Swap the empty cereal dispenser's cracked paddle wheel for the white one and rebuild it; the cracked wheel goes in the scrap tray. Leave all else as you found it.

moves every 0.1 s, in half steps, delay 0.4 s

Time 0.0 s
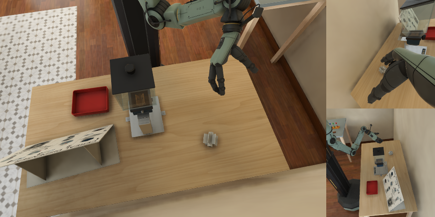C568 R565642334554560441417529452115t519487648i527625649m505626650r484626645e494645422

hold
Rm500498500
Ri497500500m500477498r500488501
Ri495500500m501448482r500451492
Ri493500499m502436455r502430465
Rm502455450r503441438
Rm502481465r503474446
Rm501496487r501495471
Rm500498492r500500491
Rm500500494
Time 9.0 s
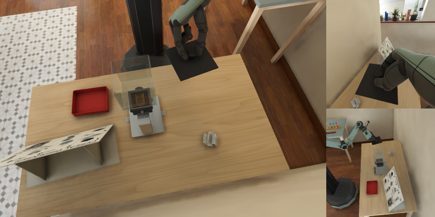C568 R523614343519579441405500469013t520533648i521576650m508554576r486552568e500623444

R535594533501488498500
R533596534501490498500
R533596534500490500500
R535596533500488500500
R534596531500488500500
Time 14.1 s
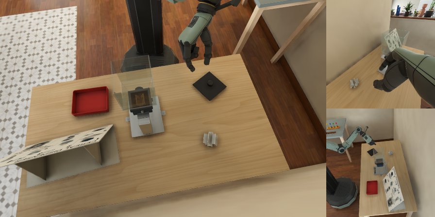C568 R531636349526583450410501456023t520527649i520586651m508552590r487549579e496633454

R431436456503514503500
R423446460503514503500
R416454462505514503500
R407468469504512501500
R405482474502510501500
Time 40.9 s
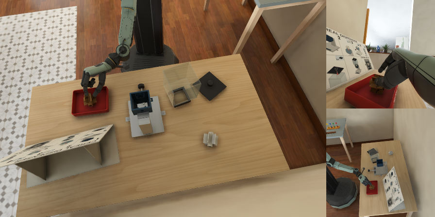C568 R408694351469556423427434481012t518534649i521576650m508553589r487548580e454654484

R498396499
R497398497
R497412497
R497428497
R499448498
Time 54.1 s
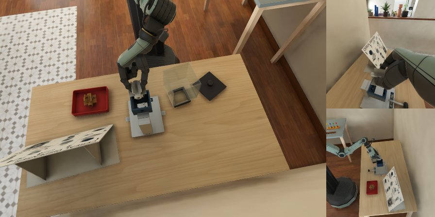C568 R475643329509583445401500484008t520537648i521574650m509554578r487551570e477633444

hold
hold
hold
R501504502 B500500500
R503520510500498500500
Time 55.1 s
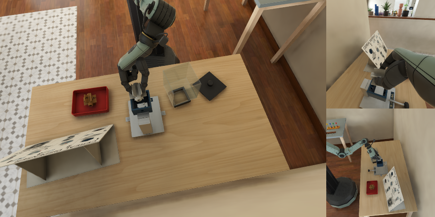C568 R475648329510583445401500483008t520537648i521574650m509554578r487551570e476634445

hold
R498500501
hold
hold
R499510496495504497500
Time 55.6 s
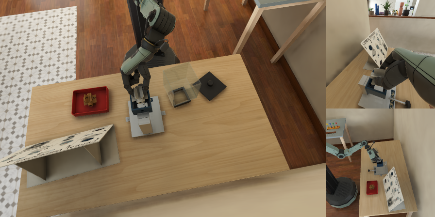C568 R475654330510583445402500482008t520537648i521574650m509554578r487551570e475637448

R500520494488506495500
R501524496488504495500
R499520498493502496500
R499518498
R500520500
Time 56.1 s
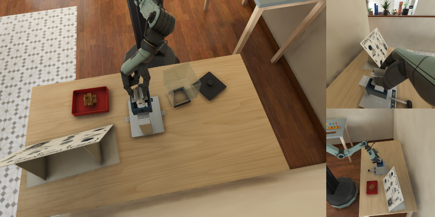C568 R475656329510581442401501484008t520537648i521574650m509554578r487551570e475637449

R500524500
R500526500
R498528501
R500528500
R500516500
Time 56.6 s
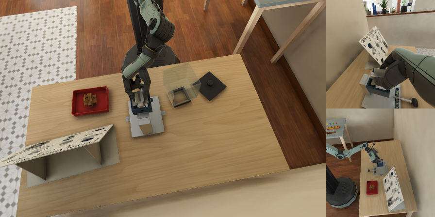C568 R475662328511578438401502486008t520537648i521574650m509554578r487551570e475639451

hold
R500504500500502500500t499503499
Rt499504499i501495499
Rt499506498i501494498m500500499r500500499
Rt500505499i501495499
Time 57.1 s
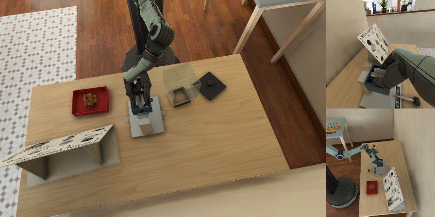C568 R475667328511578438401502486008t521537648i521574650m509554578r487551570e474640452

R500502500t500502500i500498500
R500500500t500499500i500501500m500500501r500500501
Rm500500501r500500501
Rt500498500i500501500
Ri499502500
Rt500496500i499504500
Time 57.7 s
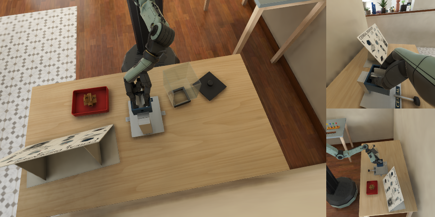C568 R475667328510578438401502486008t521537648i521574650m509554577r487551569e474640452

Rt500495500i499506500
Rt500495500i499506500
Rt500494500i499507500
Ri499506501
R500502500t499492501i498509501m500500502r500499502
R500496500t498488501i498513501m500499506r500498505
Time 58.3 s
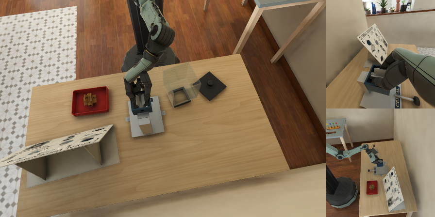C568 R475667328510578438401502486011t521535648i521575649m509554578r486551570e474640452

R500490500t497486502i497514501m499500505r500498507
R498480501t497486502i497514501m499502504r500499506
R498468501t497487501i498513501m500500503r500499504
R500450500t498488501m500500503r500500503
R498452509t500496500
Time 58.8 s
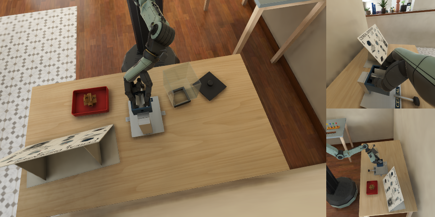C568 R475666328510578438401502486017t521531648i520581649m509553582r487549573e474640452

R496484535502498501500t501504500i501496500m500499504r500500501
R491526559t501506500i501494500m500500502
R488554570504498501500m500500502
R488566570505498503500t500503500m500500501
R487572569505498503500
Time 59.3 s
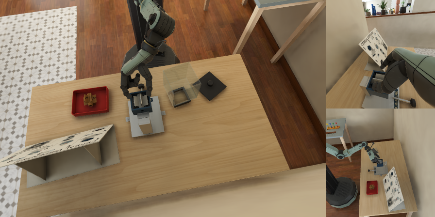C568 R474656330510578438401502486038t519517649i518595650m508554587r487549580e475639451

R489574568504498501500
R489572568504498501500
R487570569505498503500
R487570569505498503500
R488566564
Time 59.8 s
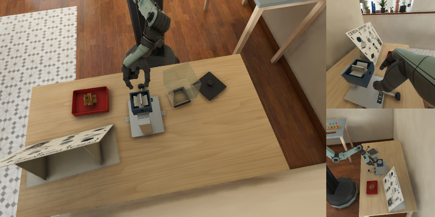C568 R471672350510581442401501484028t519524649i519589650m508553589r487548580e470649468

R489556555504498501500
R492544542
R496530528
R499518517
R500508508502500501500
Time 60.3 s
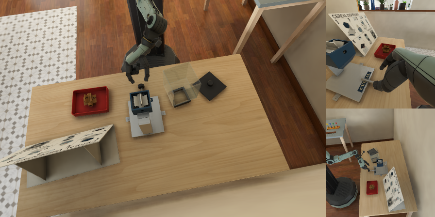C568 R468691368510583445402500482028t519524649i519589650m508553590r487548580e464655488

hold
R500500500500500500500
hold
R499504498
R500520492
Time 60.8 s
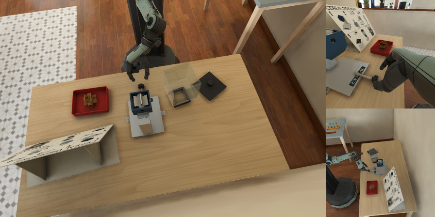C568 R467697374510584447402500482028t519524649i519589650m508553590r487548580e462656495

R500536487
R500540485
R500536487
R502530491
R500524494t500502500i500497500
R501514496t500506500i500493500
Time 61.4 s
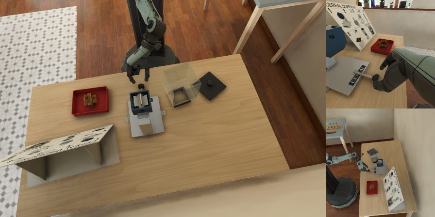C568 R467702372510584446402500482028t519524649i519589650m508553590r487548580e462656493

R499506498t500509500i501491500
Rt500511500i501489500
R500500500t500505500i501494500
Rt501504498i501494498
Rt501511496i502488496m500500497r500500497
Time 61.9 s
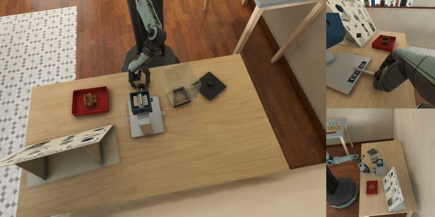C568 R467710370510584446402500482025t519526649i519587650m508553590r487548580e463656491

R500494500t502519494i503482494m500499496r500500496
R500472500t502520495i503482495
R500450500i502482495m500500496r500500497
R500426500m500500496r500500497
R500410500m500500496r500500497
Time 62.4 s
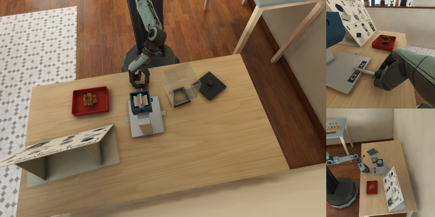C568 R467710370510584446402500482017t519530649i521580650m508553589r487548579e463656491

R501406498m500500496r500501497
R502406493499500502500m500500496r500501497
R502416493496502507500
R504428493497502509500m500501497r500501497
R504448493497502509500
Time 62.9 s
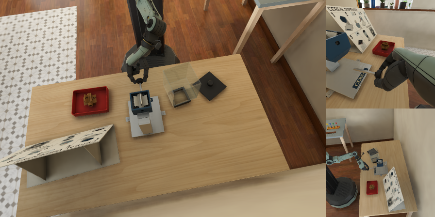C568 R467694370510584446402500482016t519531648i520580650m508552582r487549573e463656491

R502466493496502507500
R501484498m500501499r500502498
R500494500
hold
hold
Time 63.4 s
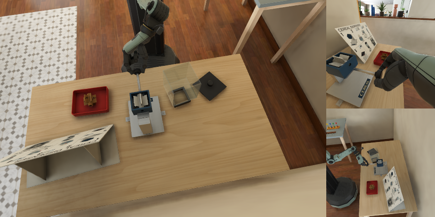C568 R468673368504583444402494483016t519531648i520580650m508553577r487550569e466655486

hold
R501500496498500499500
R502500491496500499500
R502500491496500499500
R502500491496500499500
R502500491
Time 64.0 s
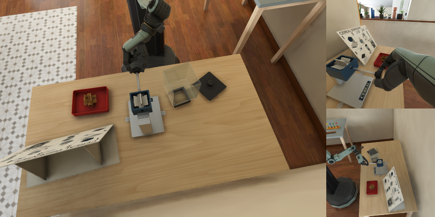C568 R468671368503582443402492484017t519531648i520580650m508554576r487552567e466654485

R502500491
R501498489
R501498489
R502500491
R502500491
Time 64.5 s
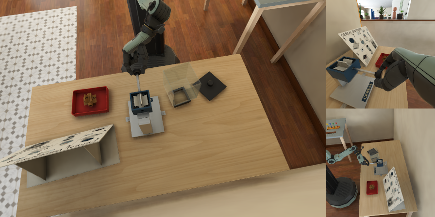C568 R468671365503580441402492484017t519531648i520580650m508554576r487552567e466654485

R502500491
R502500491
R501498489
R502498491
R501500496
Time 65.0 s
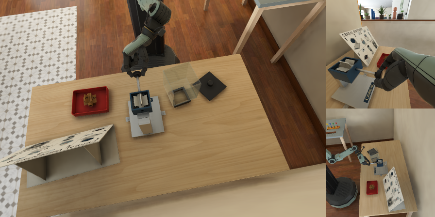C568 R469671362503580441402492484017t519531648i520580650m508554576r487552567e467654482

hold
hold
R504498480
R508498458
R509500447
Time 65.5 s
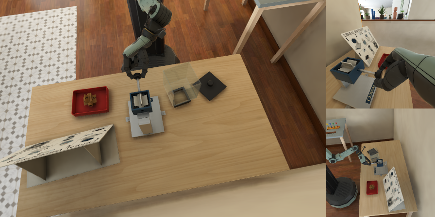C568 R469671360503580441402492484017t519531648i520580650m508554576r487552567e468653480

R509500447
R509498453499500498500
R508496462
R506498471
R504498478
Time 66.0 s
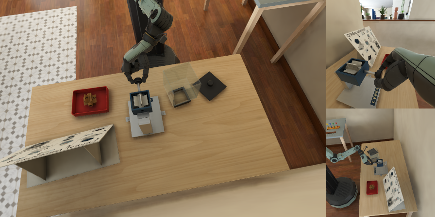C568 R470671352503580441402492484017t519531648i520580650m508554576r487552567e470651473

hold
R501498498
hold
Rt504519495
Rt503514497i502486497
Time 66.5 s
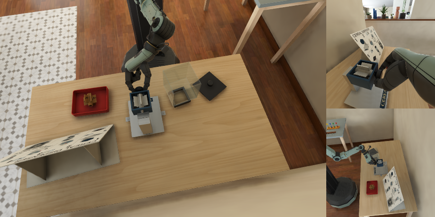C568 R472671342504580441402493484017t519531648i520580650m508554576r487552567e472647464

Rt501505499i501495499
R501496498t500499500i500501500
hold
R499498498t500499500
Ri500500499
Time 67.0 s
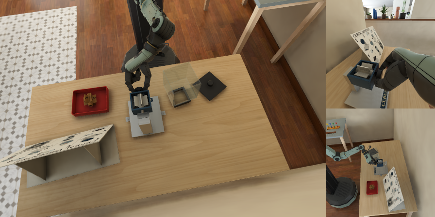C568 R472671342504580441402493484017t519531648i520580650m508554576r487552567e472647464

Rt501497500i500502500
Rt501494500i499507500m500499504r500498504
Rt501494500m500500507r500498506
Rt501497500i500504500m500500507r500499506
R500498500m499500507r500499507
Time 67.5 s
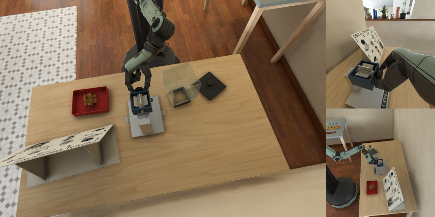C568 R472670342504580441402493484020t518529649i520582650m508554576r487552567e472646464

R501486502m499499506r500499506
R501468504m500500503r500498505
R507448504m500500502
R521436506502498499500m500500502
R552450512506492500500
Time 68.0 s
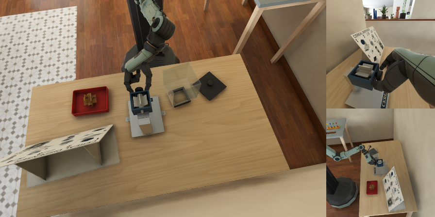C568 R472670342504580441402493484029t519523649i520589650m508554584r487550574e472646464

R582472515510488499500
R597484517510486499500
R601490518510486499500
R599492518512486497500
R596492520512486497500
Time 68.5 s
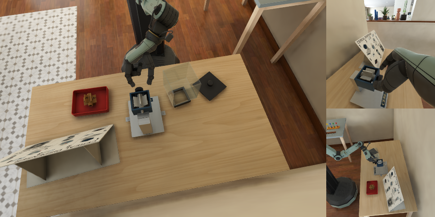C568 R478657344506581442402493481028t520524649i520589650m508553589r487548579e475645462

R582492517510488497500
R569494513508490498500
R548496509506494498500
R531498505504496499500
R515498502
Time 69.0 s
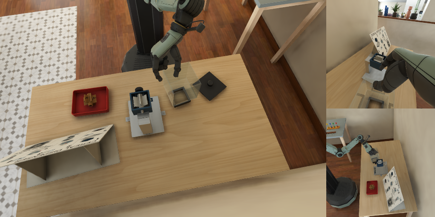C568 R506654349514586452405497468028t520524649i520589650m508553589r487548579e486641459

hold
hold
hold
Rt500492502i499511500m500501506r500500502
Rt498470500i500532495m498515528r499503518
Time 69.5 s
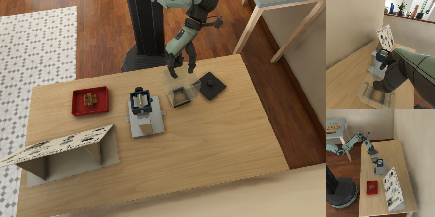C568 R518653352517588456407500463028t520524649i520589650m508553589r487548579e491638457

Rt499450490i503549486m497556545r497532548
Rt498448480i508548480m497586533r495582549
Rt499464480m500585507r497600521
Rt501481485i504518488m501550491r501567497
Rm501520491r502526491
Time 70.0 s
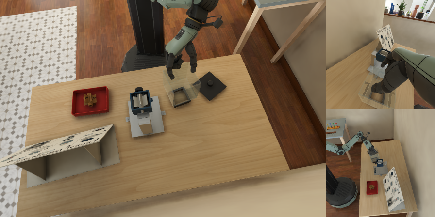C568 R518653352517588456407500463062t518504650i519611648m507560609r486549592e491638457

Rt502497496m500505497r501512493
hold
R500504500t500502501i500498502m500499502r500502501
R502524501t500506504i500494506m500495505r500494507
R504544501t500508509i500491509m500492508r500490509
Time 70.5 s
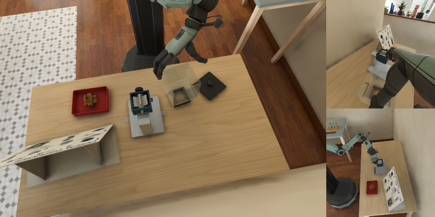C568 R518653352517588456407500463115t519457627i527655626m505655627r484649627e491638457

R504550501t500511509i500490509m500490509r500494505
R502548501t500509507i500494505m500494505r500494505
R501542502t500503502i500494504m500494504r500495504
R500532500t500502501i501495504m500494504r500494505
R498518501t500504503i501492506m500492506r500493505
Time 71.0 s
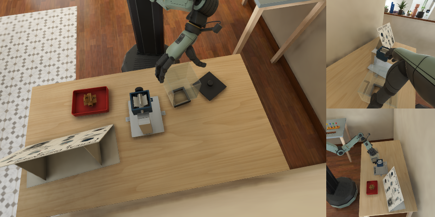C568 R519660352517588457407500463115t520463633i527648633m505649634r484648631e490639459

R498506501t500508505i500491507m500491507r500491506
R500502500i500489507m500490507r500490507
Rt500504502i500489506m500489506r500489506
Rt500504502i500489505m500489504r500489504
Rt500506504i500499500m500489502r500489502
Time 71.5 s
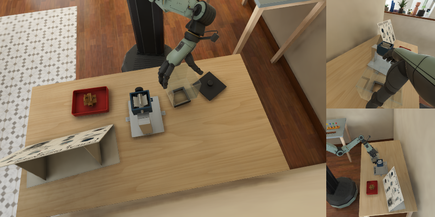C568 R519669352517588456407500463115t520472639i528638642m505638642r484639638e489641461

Rt500508505m500489501r500490501
Rt500506502i499494502m500499500r500497500
Rt499517503i499487504m500498501
Rt499529505i499481505m500494501r500497501
Rt499529505i499480505m500491501r500495501
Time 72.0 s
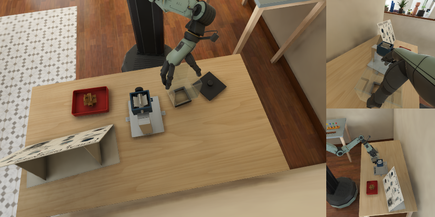C568 R519668352517588456407500463115t520477643i528629648m505622650r484622645e489641461

Rt498525504i499478506m500489501r501493501
R499500498
R499478498
R499448498
R498416499
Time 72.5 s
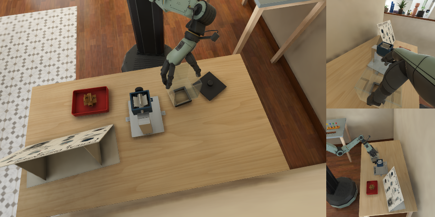C568 R519668352517588456407499463115t521483645i528628648m505623650r483622645e489641461

R496396499
R493390496
R488392493500502500500
R482396489502506499500
R475400485502510499500t497524504i499481505m501490501
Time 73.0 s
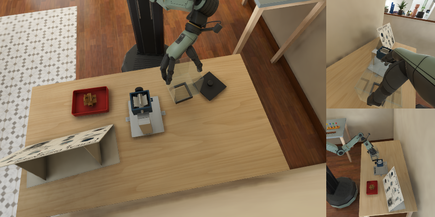C568 R519655352517588456407500463115t520483645i528626649m505622650r484622645e490639459

R459408475500510500500
R444420467500510500500
R431436458500510500500
R423448452500510500500
R419460451500510500500
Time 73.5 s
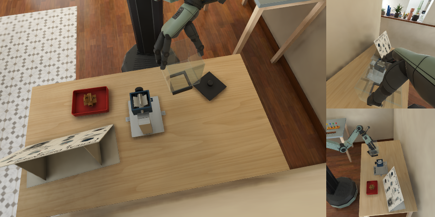C568 R513627348515588456405500468115t520482645i528626649m505622650r484622645e495630448

R416466450500508500500
R416472450500508500500
R417480452500508500500
R434506461500506500500
R457530475
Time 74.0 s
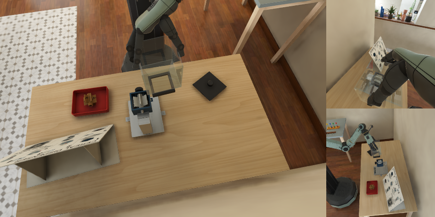C568 R493612336511589455403501477115t519482644i528626649m505622651r484622645e490619434

R483538491498502501500m502490500r501493502
R498534501
R503518503
R501504502
hold
